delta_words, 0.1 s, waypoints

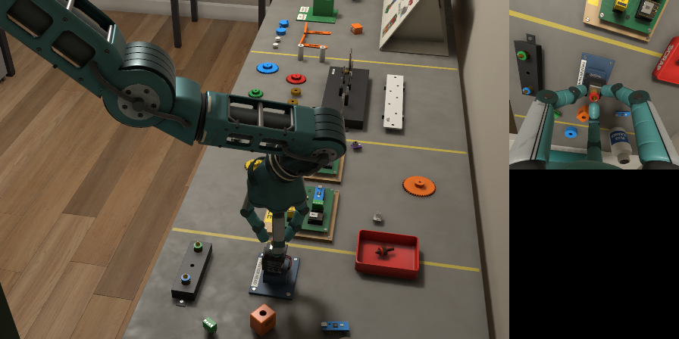R 33 746 787, 1 100 0, 89 -1 -46, 27, tips 0 -22 153, 19 11 152, -19 11 153. Base. Camera 839, 0 61 80, 100 0 0

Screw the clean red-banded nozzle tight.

R up 1 away 1 ccw 53 close 1t500500500i501500500m500500500 B500500500
